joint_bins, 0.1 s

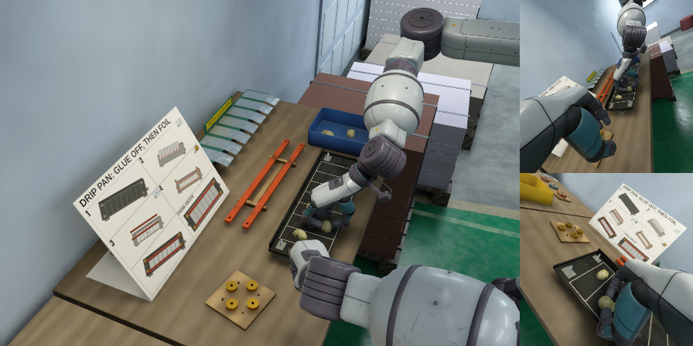R joints 109 10 -108 104 42 -68 90, 632 218 34, 1 0 -100, 94 34 1, 10, tips 24 35 133, 27 77 136, 9 54 81. L joints 38 95 -29 102 135 -49 -66, 584 517 162, 10 -14 -99, -57 81 -17, 34, tips 21 -31 153, 30 -85 155, 6 -85 154. Torso joints 485. Base. Camera 425 1113 962, 31 -71 -64, -92 -40 0

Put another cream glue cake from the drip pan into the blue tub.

127 129 127 131 121 126 132 0 128 127 128 128 128 128 128 129 127 128 128 128 128 128 128 128 73 128 128 128 128 128 128 128 128 128 128 128 128 128
